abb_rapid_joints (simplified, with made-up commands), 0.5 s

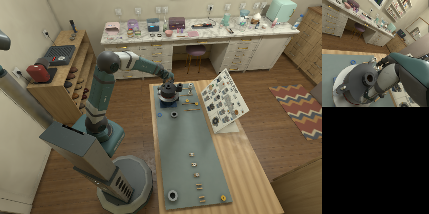R joints 24 23 107 12 0, 594 -217 1095, 1 -1 -100, 92 -40 1, 69, tips 15 -9 124, 16 103 125, 6 45 83. Torso joints 720. Base. Camera -245 -501 1921, 58 24 -78, 37 -93 0
MoveAbsJ [23.6,22.9,107.3,12.4,-0.2], v10, fine, tool0;
g_MoveTo 68.7;
Set_thumb [15.1,-9.5,123.9];
Set_index [16.0,103.4,124.5];
Set_middle [5.7,45.1,82.6];
Set_torso [720.4];
Set_base [0.0,0.0,0.0];

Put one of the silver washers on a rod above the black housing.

MoveAbsJ [24.5,21.6,108.2,12.7,-0.5], v20, fine, tool0;
g_MoveTo 52.8;
Set_thumb [15.0,3.5,123.5];
Set_index [15.3,94.8,125.7];
Set_middle [6.2,43.4,74.7];
